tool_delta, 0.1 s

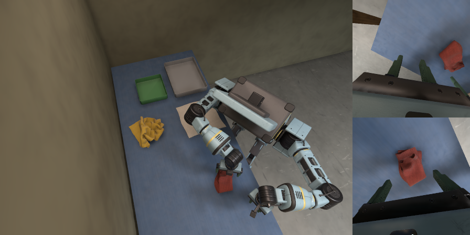R 250 1256 447, 0 100 0, 98 0 -21, 110. L 363 1221 256, 1 100 0, -59 0 81, 44. Base. Camera 2179, -3 83 55, 100 4 0

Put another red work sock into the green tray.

R494499539500500501500 L500500500 B500500500
